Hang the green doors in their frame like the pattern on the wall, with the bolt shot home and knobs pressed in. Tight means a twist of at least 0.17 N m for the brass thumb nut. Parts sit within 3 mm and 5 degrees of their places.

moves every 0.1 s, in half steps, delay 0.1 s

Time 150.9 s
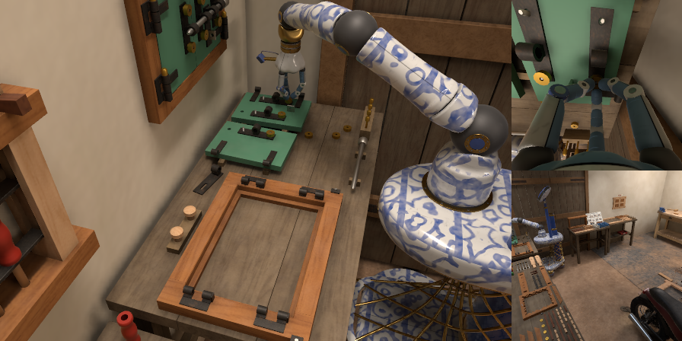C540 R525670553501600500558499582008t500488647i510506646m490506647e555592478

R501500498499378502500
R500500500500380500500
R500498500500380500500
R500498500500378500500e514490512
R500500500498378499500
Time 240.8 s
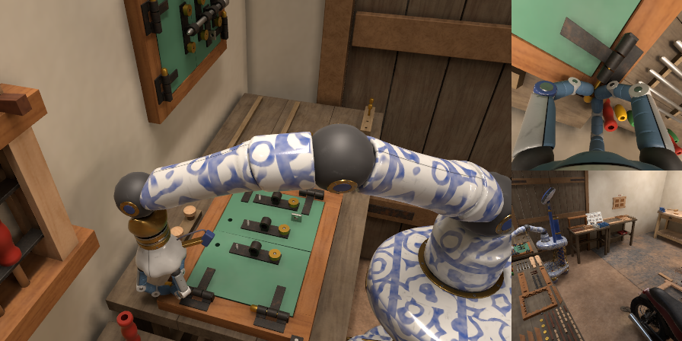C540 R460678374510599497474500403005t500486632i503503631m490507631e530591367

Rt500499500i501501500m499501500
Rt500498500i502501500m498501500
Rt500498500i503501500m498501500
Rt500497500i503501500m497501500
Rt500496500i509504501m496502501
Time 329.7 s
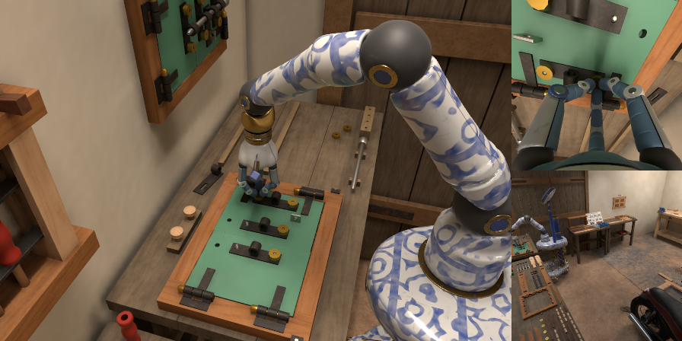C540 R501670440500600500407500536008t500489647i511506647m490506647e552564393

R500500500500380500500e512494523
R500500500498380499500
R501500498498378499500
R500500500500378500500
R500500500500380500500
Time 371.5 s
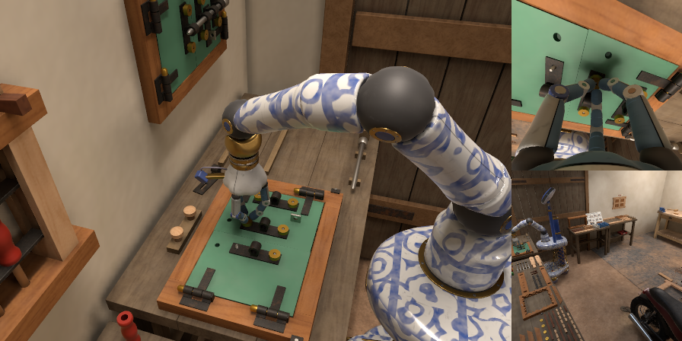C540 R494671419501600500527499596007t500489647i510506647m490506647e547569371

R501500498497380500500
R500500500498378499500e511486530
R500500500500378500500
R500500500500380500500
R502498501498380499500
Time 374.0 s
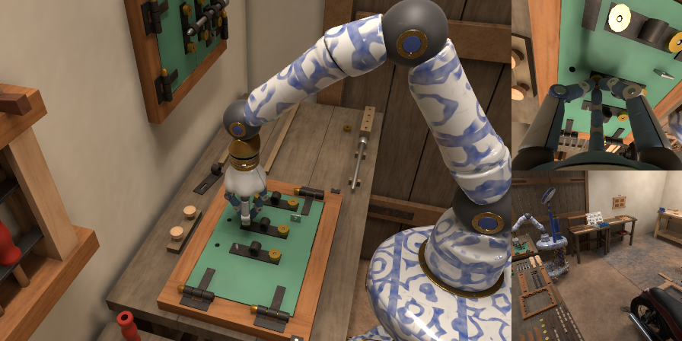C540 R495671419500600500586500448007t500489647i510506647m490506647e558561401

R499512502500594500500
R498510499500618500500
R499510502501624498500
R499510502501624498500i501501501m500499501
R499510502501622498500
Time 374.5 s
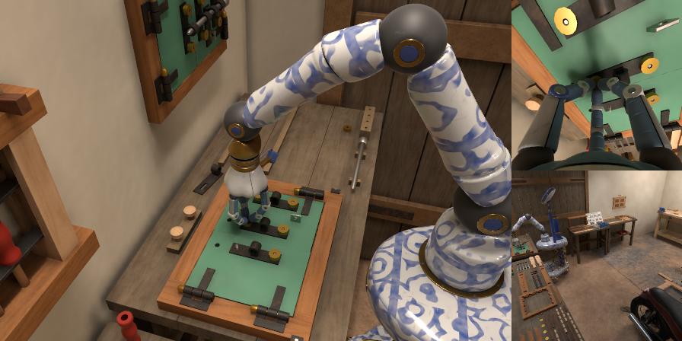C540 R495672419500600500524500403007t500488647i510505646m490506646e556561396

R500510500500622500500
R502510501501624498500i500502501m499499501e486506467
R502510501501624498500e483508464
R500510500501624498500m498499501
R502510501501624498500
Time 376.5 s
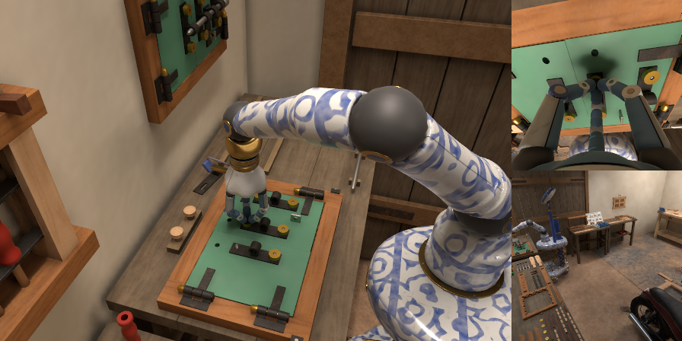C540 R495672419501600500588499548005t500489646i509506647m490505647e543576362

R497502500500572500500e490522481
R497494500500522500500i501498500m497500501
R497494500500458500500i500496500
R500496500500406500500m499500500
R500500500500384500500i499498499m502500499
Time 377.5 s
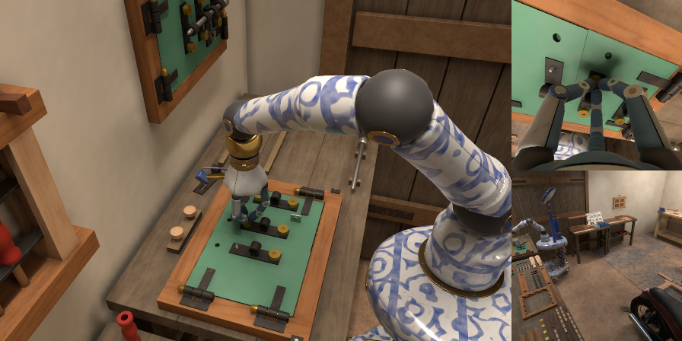C540 R494671419500600500537500593007t500489647i510506646m490505647e546571368

R502498501498380499500e514482533
R500500500500378500500
R501500498500378500500
R500500500498380499500
R500500500498380499500
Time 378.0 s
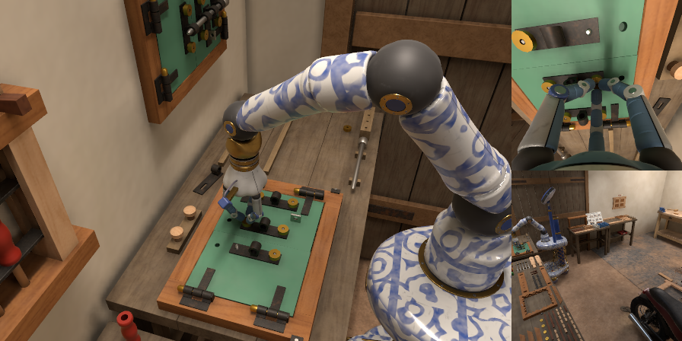C540 R494671419500600501433500574007t500489647i510506646m490505647e550565377

R500500500498378499500e510492528
R500498500497378500500
R500500500497380500500
R500500500500380500500
R501500498500380500500
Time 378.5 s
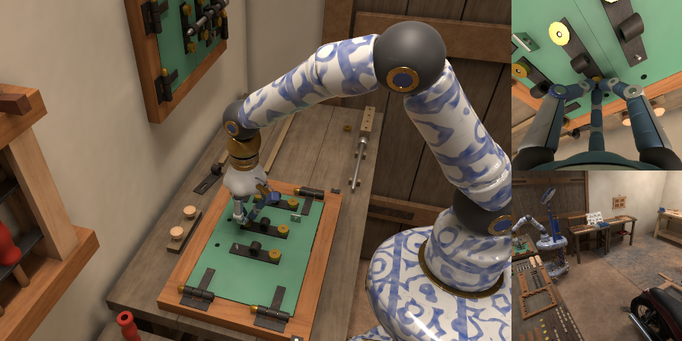C540 R494671419500600500404500473007t500489647i510506646m490505647e553563386

R500500500500378500500
R500500500498378499500e506496521
R500500500498380499500
R500500500498380499500
R500500500499380502500
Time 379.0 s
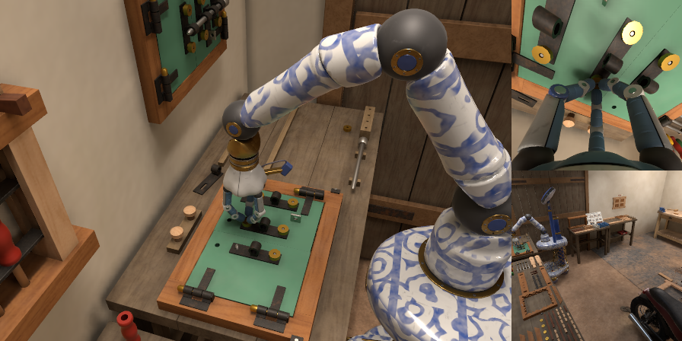C540 R494671419501600500482500402007t500489647i510506646m490505647e555561393

R500500500499378502500
R500500500500378500500
R500498500500388500500e506500518
R501498498500430500500
R501500498500474500500
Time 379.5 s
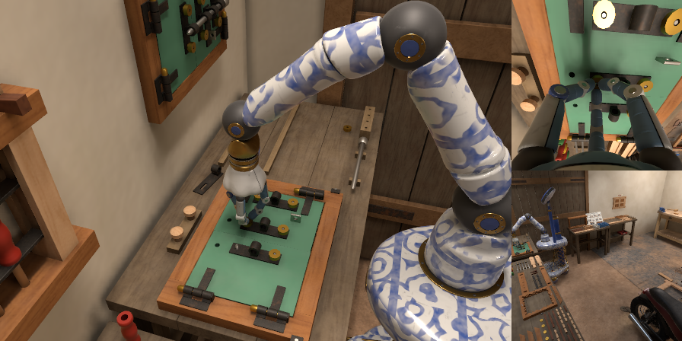C540 R494671419500600500579500439007t500489647i510506646m490505647e558561400

hold
hold
R500508500
R500514500500508500500
R500512500500548500500
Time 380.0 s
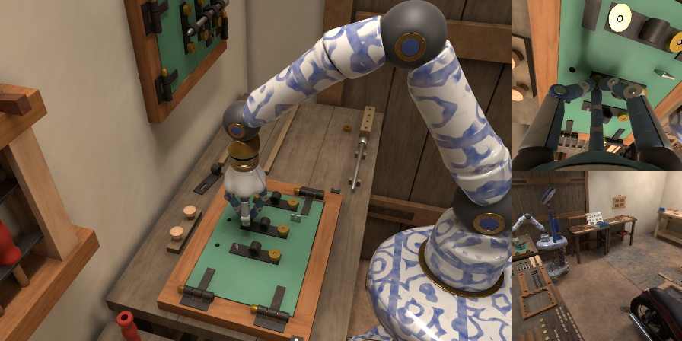C540 R494672419500600500585500448007t500489647i510506646m490505646e557561400

R500510503500594500500
R500510503500618500500
R500510503501624498500i500501501m499501501
R502510501501624498500e485506468
R502510501501622498500e485506466
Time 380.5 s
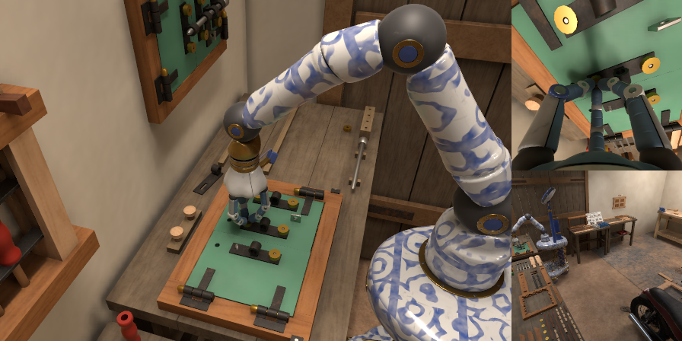C540 R494672419500600500524500403006t500488647i510505646m491506646e556561396

R502510501501622498500
R502510501501624498500i501501502
R502510501501624498500i501502502m498500502
R502510501501624498500
R502510501501622498500
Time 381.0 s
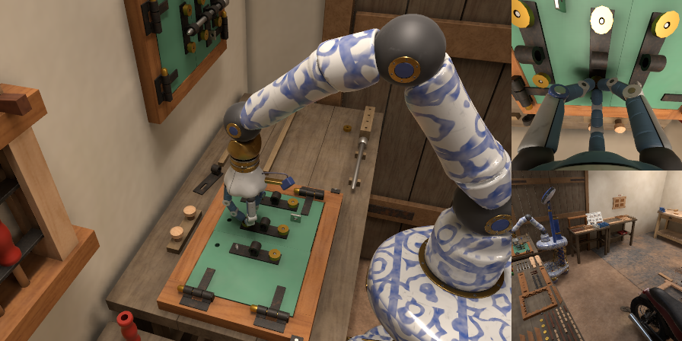C540 R494672419500600500423500436006t500488647i509505646m491506646e554562389

R500510500501622498500e482514463
R500510500501624498500e480516462
R500510500501624498500i502503502e483516464
R502510501500624500500e482518466
R502510501500622500500i502504502m497500502
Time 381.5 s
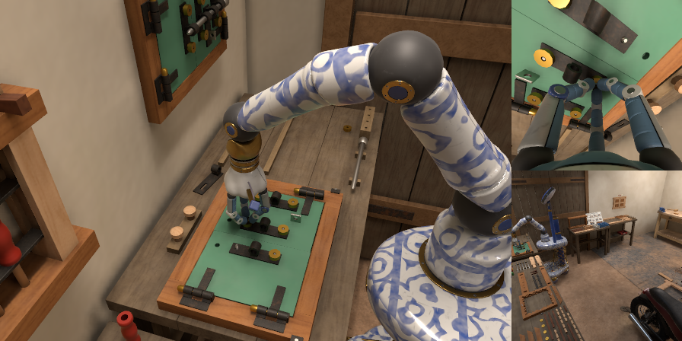C540 R494672419500600500409500541006t500488647i509504646m491506646e550565380

R502510501501622498500
R502510501501624498500i502506502
R500510500500624500500m495499502
R500510500500624500500i502507502m494497502e479528460
R500510500500624500500t500502499m493497502e479532458
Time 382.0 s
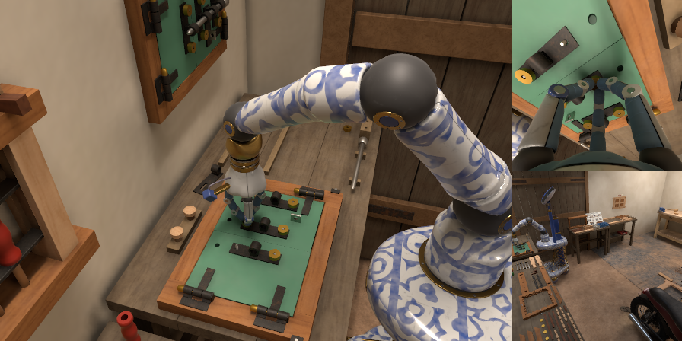C540 R494672419500600500496500600007t500487647i510503646m494509646e547569372

R501510498501622498500i502508502m492497502e479534460
R501510498500622500500m492496502e479534463
R503510500500624500500m491496502e480536465
R500508500500624500500i500498499m490496503e482538466
R498506499500616500500i499495499e482536469
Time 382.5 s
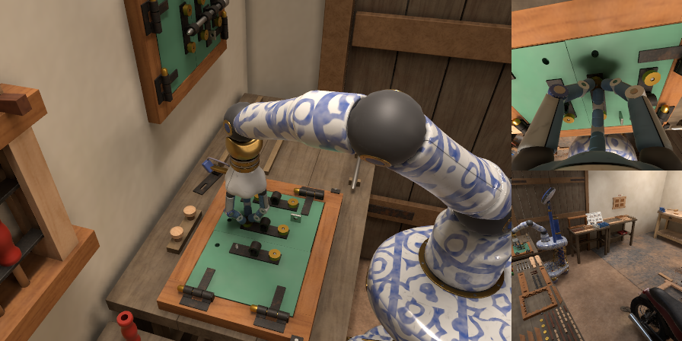C540 R495672419500600500588500548009t500488647i511511648m493506645e542577362

R498500499500574500500m490496504
R498492499m491498504
R500492500m492499503
R500496500m498501501
Rm505502498
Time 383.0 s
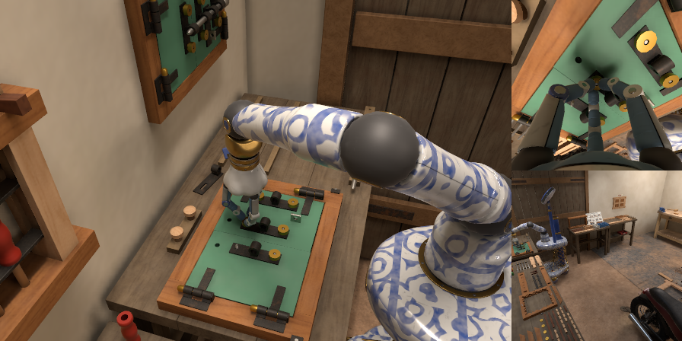C540 R494671419500600500600500495011t500489646i510506647m484503649e540581358

Rm507503498
R500496500t500497500i502501500m503503498
R502472504500498500500t500491500i506504500m496505499
R506446511500490500500t500488500i510506499m491506499
R522442532500466500500i508505500m492505500
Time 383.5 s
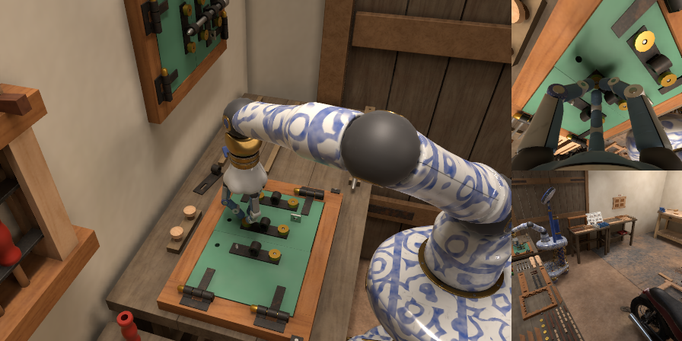C540 R495669419500600500600500496012t500486646i512507647m488507647e541580358

R538456554500442500500
R547476568500428500500
R550492570500424500500
R551498573501424498500
R551500573501424498500e513480559
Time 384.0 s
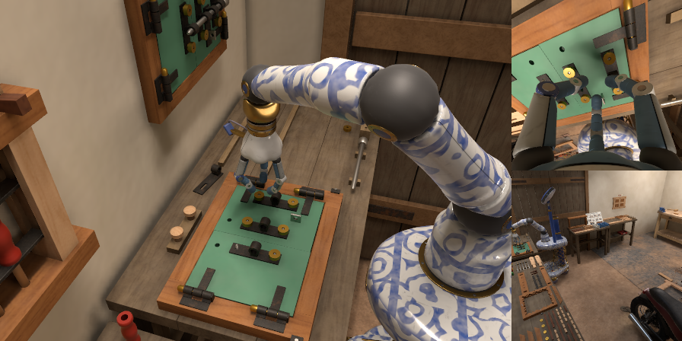C540 R504659433500600500589500545030t500477646i520512647m480512647e547569369

R551500573500422500500e513482559
R551500573500422500500
R551498573500422500500
R551500573500422500500
R549500572500422500500
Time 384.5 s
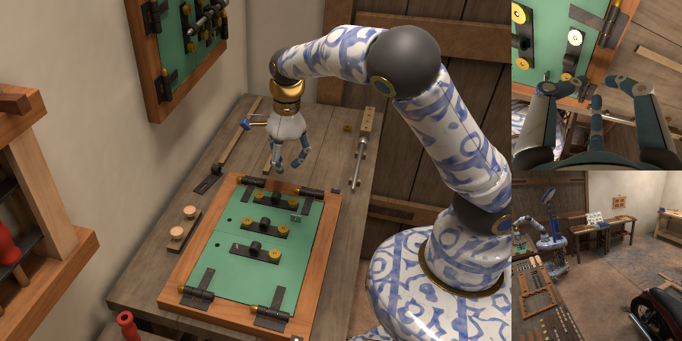C540 R518659452500600500538500592030t500477646i520512647m480512647e552564386

R549500572501424498500
R549498572501424498500
R551498573500422500500
R551500573500422500500
R549500572500422500500e512508556
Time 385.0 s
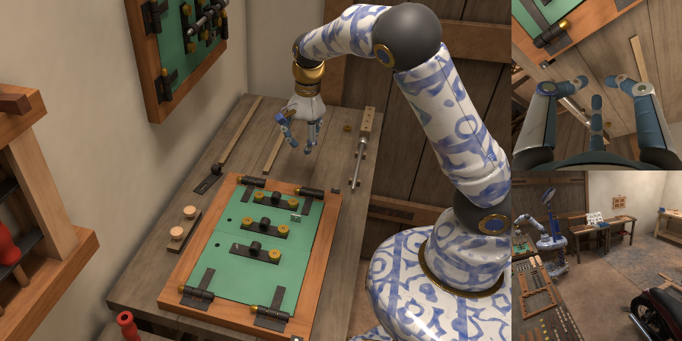C540 R533659474500600500462500592030t500477646i520512647m480512647e558562406

R549500572500422500500e512510553
R551500573500424500500
R551500573500424500500
R550500570500422500500
R549500572502422501500
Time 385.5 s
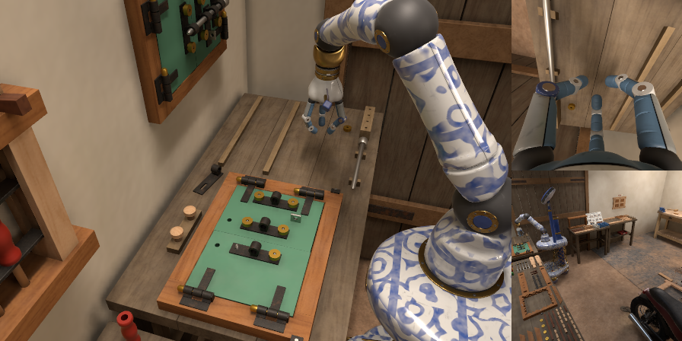C540 R545659491500600500414501552030t500477646i520512647m480512647e561565418

R551498573502422501500
R551498573500424500500
R551500573500424500500
R551502573502422501500
R549506572502424501500e528534556
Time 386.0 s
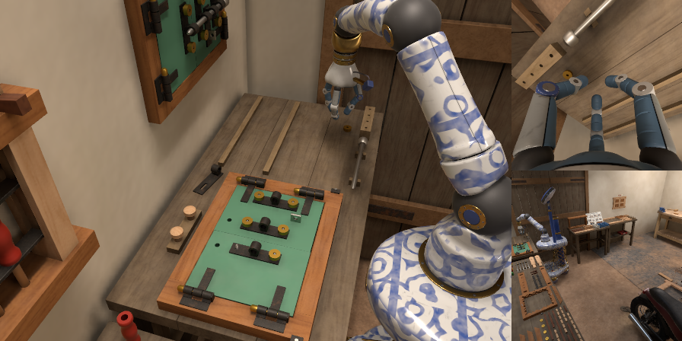C540 R559659510500600499401500483030t500477646i520512647m480512647e569571434

R546528563502432501500
R536556553500442500500
R522570532503464500500
R508570512503486500500
R500552500
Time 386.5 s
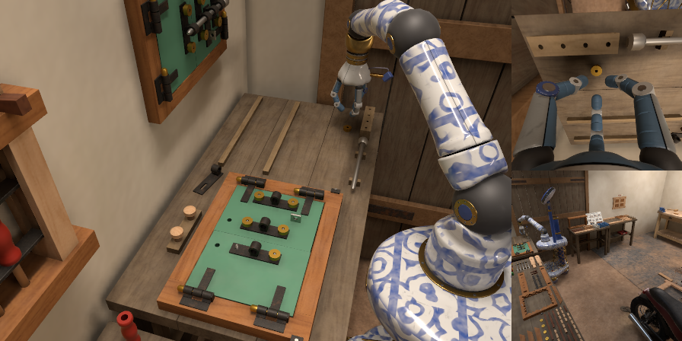C540 R570671526500600500426500433030t500477646i520512647m480512647e576583449

R498534499
R500518497
hold
hold
hold
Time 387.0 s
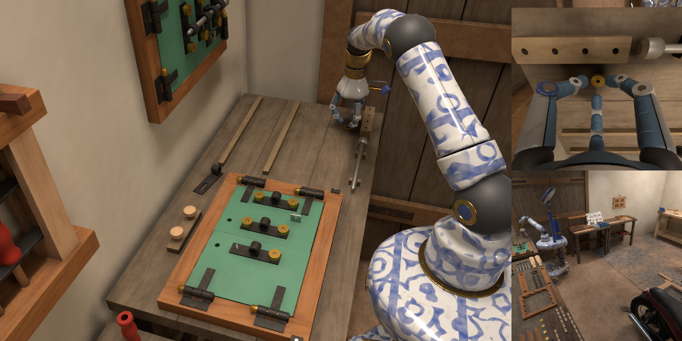C540 R570677525500600500426500433030t500477646i520512647m480512647e575584450

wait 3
R500514500
R498526499
R498528499
R498520499
R500512500
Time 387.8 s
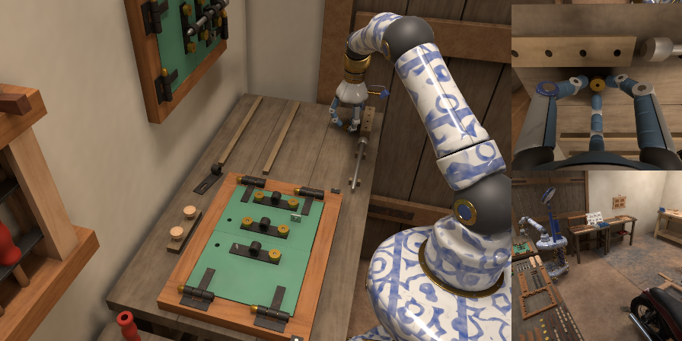C540 R569681525500600500426500433030t500477646i520512647m480512647e575585451

hold
hold
hold
Rt500505500i496497500m505497500
hold
Ri495497500
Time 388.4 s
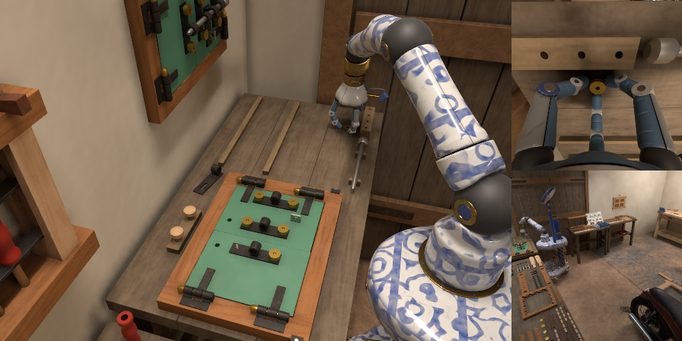C540 R569683525500600500426500433026t500479646i518511647m482511647e575586451

Rt500505500i495497500m505497500
Rt500501500i499499500m501499500
Rt500504498i494497497m506497497
Rt500507496i490494494m510494494
Rm509495495
hold
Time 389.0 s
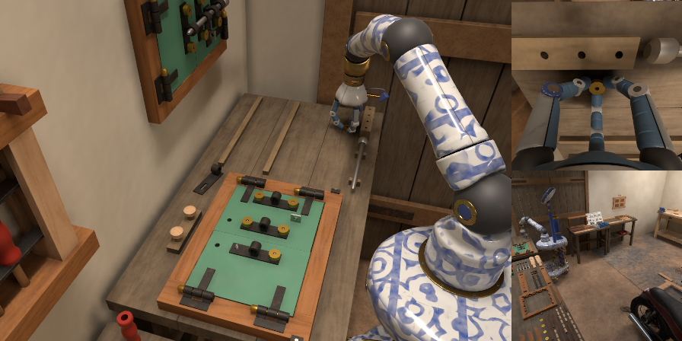C540 R569683525500600500426500433020t500482646i516509647m485508647e575586451

Ri492495496
hold
hold
R500470500
R498438499
R497412492
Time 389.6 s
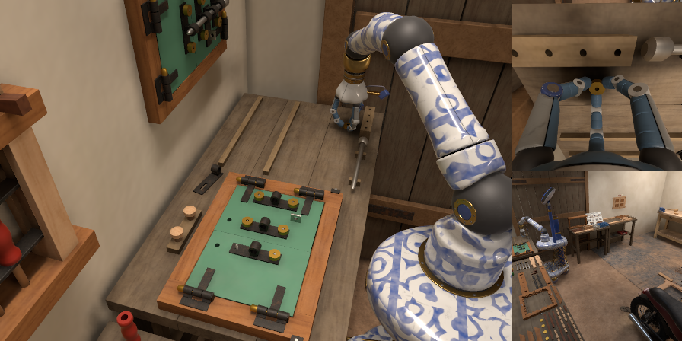C540 R569679525500600500426500433019t500482646i516509647m485508646e575585451

R489404482500498500500e499460465
R470422455500494500500e489452451
R454452428498492499500t500507497i490494495m511495495e484446439
R444476412498492499500t500508496i488494494m512494494e484446433
R442492408497492500500t500509496e485454434
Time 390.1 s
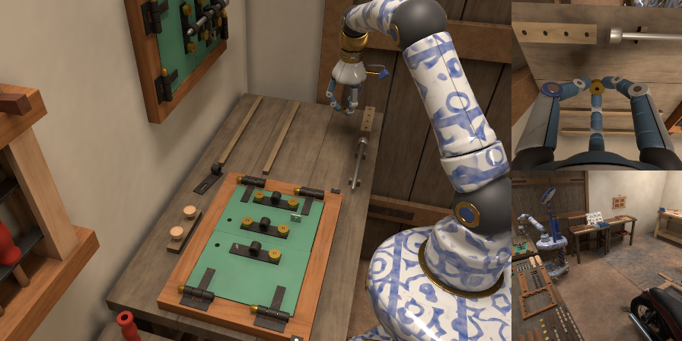C540 R560660512500600501429501429019t500482646i516508646m485508646e573570436

R441500406497492500500
R439500405500492500500i488493494
R439500405500490500500
R441500406497490500500
R440500408497492500500
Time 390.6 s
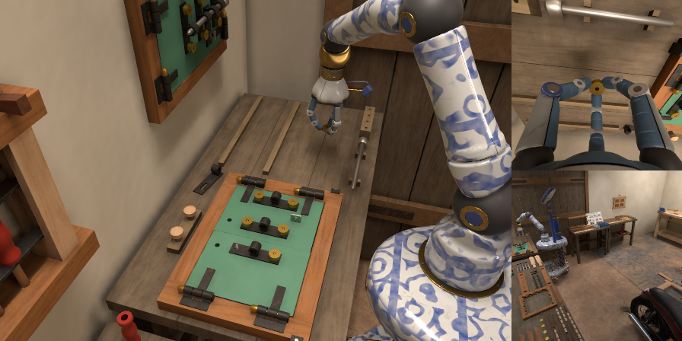C540 R546660489500600501435501424019t500482646i515509646m485508646e571562422

R440500408498492499500t500507498i490494495m510495495
R441498406498490499500t500506498i491495496m509496496
R441500406500490500500i492495496
R441500406499492502500t500507497i490494495m510495495
R441500406497492500500t500506497i491495496m508496496
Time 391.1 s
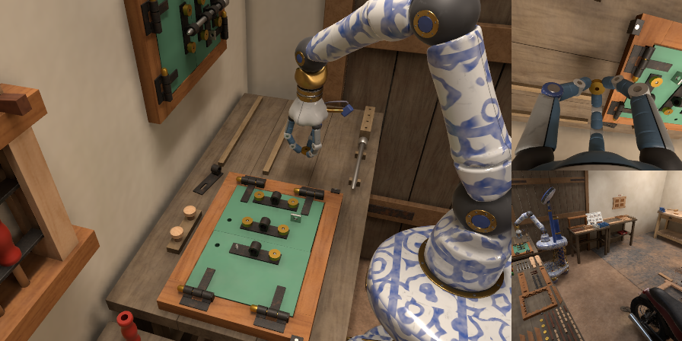C540 R530660464500600501441501419019t500482646i516509647m485508646e571556409

R441500406498492499500
R441498406500490500500
R441498406499490502500
R440500408497490500500
R440500408497492500500
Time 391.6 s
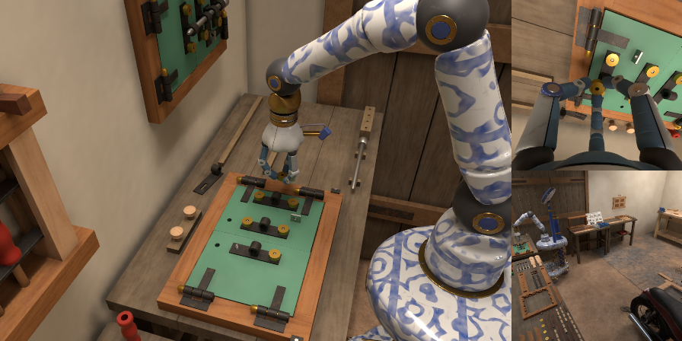C540 R513660439500600501448501415019t500482646i516509647m485508646e570555400

R441500406500492500500e478506468
R442500408500492500500
R441500406499490502500
R441502409499490502500
R443508413499492502500
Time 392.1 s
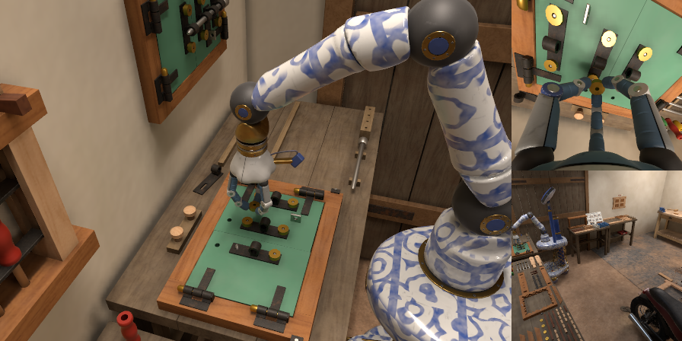C540 R497660414501600501455501411019t500482646i516509647m485508646e564556392

R456526432499494502500
R473544455499496502500t500507497i490495495m510495495
R487544478t500508497i489494494m511494494
R495532493t500509496i487493493m512494493
R500514500500500500500t500507497i489494495m510495495
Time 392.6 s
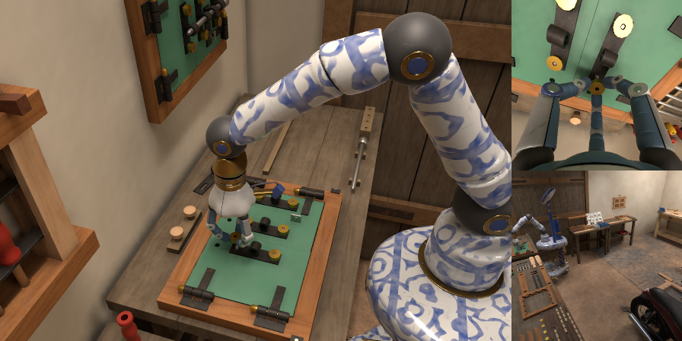C540 R488669401500600500459500409019t500482646i515509646m485508646e555561388

Rt500506498i491495496m508496497
R502500501
Rm508496496
Rt500506497
hold
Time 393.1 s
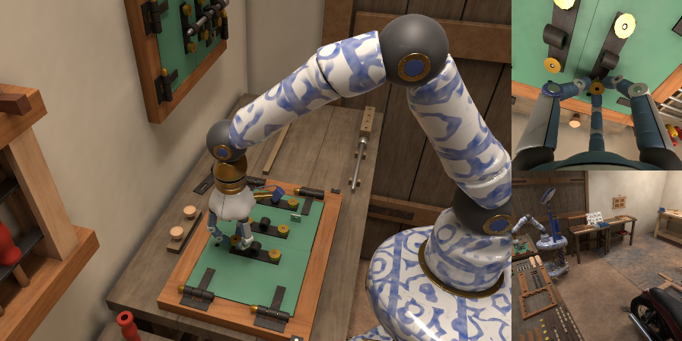C540 R489670401501600500459500409019t500482646i516509647m485508647e554562388

hold
R503504500
R504510501
R503512500
R500512500
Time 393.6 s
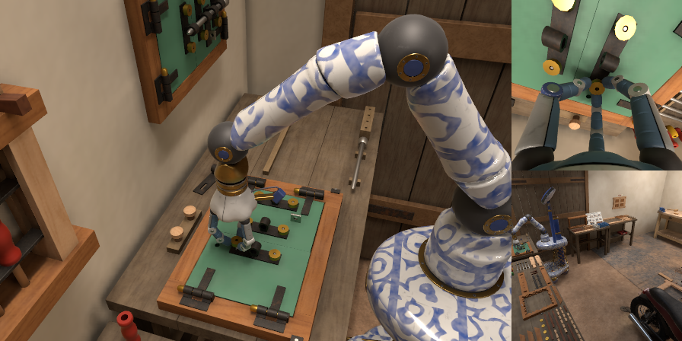C540 R489672401501600500459500409019t500482646i516509647m485508646e554562388

R500512500
R500510500
R500506500
hold
Rt500507497i490494495m510495496
Rt500508497i489494494m511494495
R500502500502506501500t500509496i488493493m512494494
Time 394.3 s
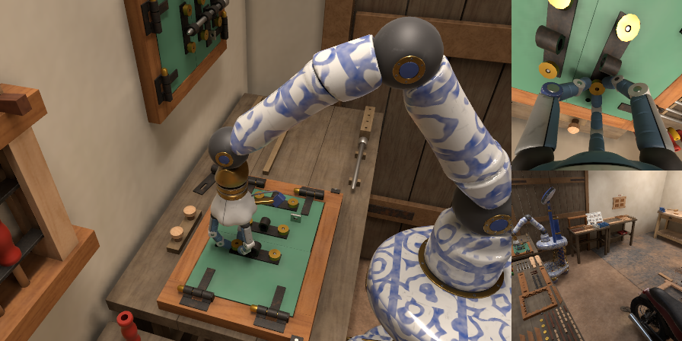C540 R489674401501600500459500409019t500482646i516509647m485508646e553563389

R500502500502540501500
R500500500500578500500
R500500500500596500500i487494494m511493494
R500500500500592500500e492504472
R500500500500558500500
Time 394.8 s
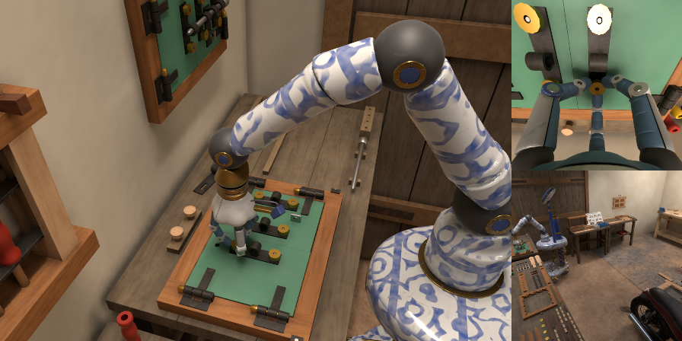C540 R489674401500600500422501438019t500483646i516507646m486509646e553563386

R500500500500522500500
Ri486496494m510492494
hold
Rt500506498i489497496m508494496
Rt500502499i497498499m503498499
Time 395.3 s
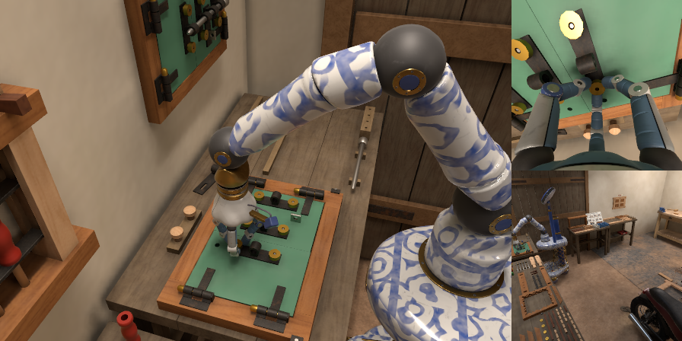C540 R489674401500600500408500460019t500483646i516508646m485509646e552563383

Rt500499500i501499500m500501500
Rt500499500i501500500m499501500
R500502500t500498500i502501500m499501500
Rt500498500i502501500m498502500
Rt500497500i503501500m498502500
Rt500498500m497502500
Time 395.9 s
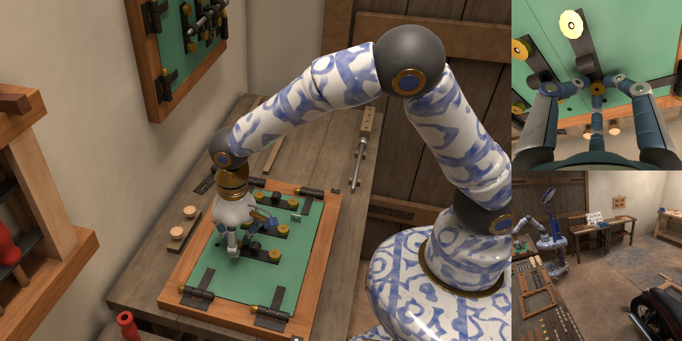C540 R489674401500600500409500460026t500479646i519509647m483511646e552563383

Ri501502500
Rt500499500
Rm499500500
Ri500501500m499500500
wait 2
R500480500t500505500i495497500m505497500
R500464503500494500500t500511500i490494500m510494500
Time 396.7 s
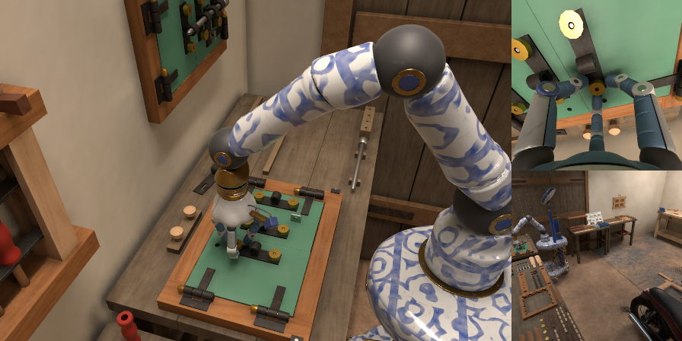C540 R489673401500600500409500460029t500478646i519511647m481512647e553563383

R502472501500456500500t500504499i494497498m505496498
R500490500500418500500t500516492i479488487m521488487
R500500500498398499500t500503500i497498500m503498500
R500500500498394499500t500506497i492495496m508495496
R500500500499394502500t500508496i488494493m511494493
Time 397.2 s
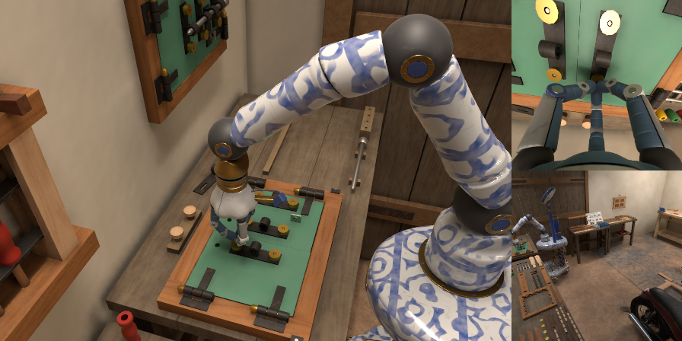C540 R489669401501600500447500415002t500490644i507504644m493504643e555561386

R500500500499394502500t500499503i503502503m497502503
R500500500500394500500t500500501i498500500m501500500
R498500499500394500500t500496503i504503503m496503504e503502515
R500500500500394500500t500503499i496498498m503498499
R500498500500394500500t500499501i503502502m498502502
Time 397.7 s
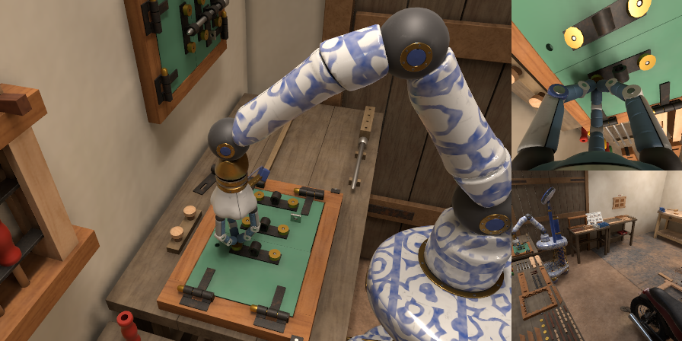C540 R489669401500600500550500413003t500489646i508504645m492505645e556561393

R500498500498394499500t500499501
R500500500498402499500
R500500500499438502500
R501500498499476502500
R501500498
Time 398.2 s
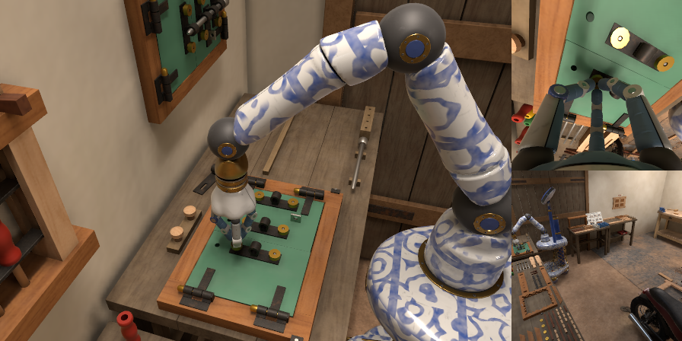C540 R489669401500600500593500462007t500489647i510505647m491506646e557561398

hold
R502502501
R502510501
R500520500500510500500
R498516499500550500500
R500510500501594498500
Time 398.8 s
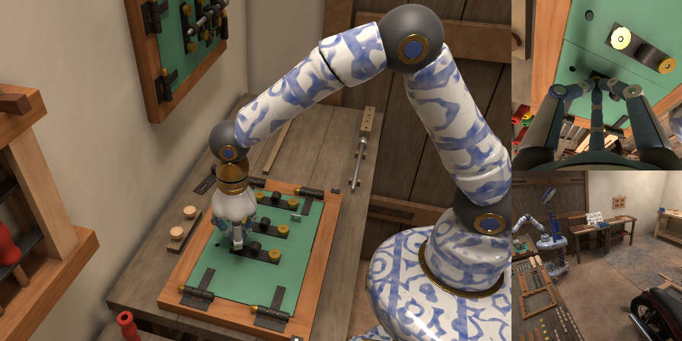C540 R489671401500600500590500457007t500488647i510505646m491506646e556562397

R499510502501616498500i500501501m499500501e491502468
R499510502500622500500
R499510502502624501500
R499510502501624498500i500502501m498500501
R499510502501624498500
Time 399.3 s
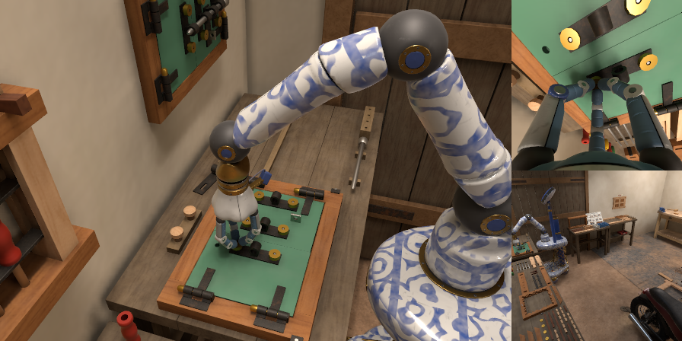C540 R489671401500600500518500402007t500488647i510505646m491506646e555562391

R499510502501622498500m498499502
R499510502501622498500i499502502m497499502
R499510502501624498500
R500510503503624500500e492508464
R500510503503622500500e490508462
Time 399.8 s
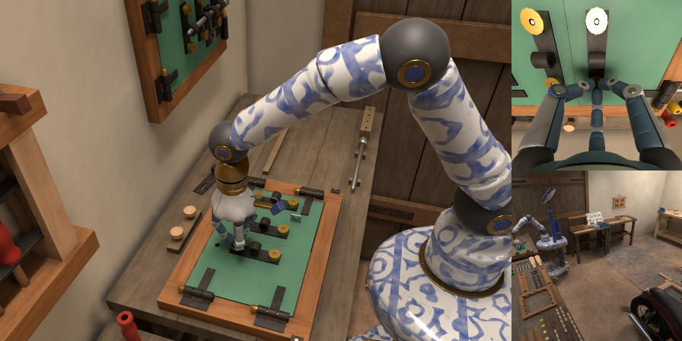C540 R489671401500600499419500441006t500488647i510505646m491506646e554562385

R500512503501622498500i500503501m496500502e489510467
R500512506501624498500e488512468
R502512504501624498500e489512467
R502510504501622498500e490514465
R502510504501622498500i500504502m495500502e489516464
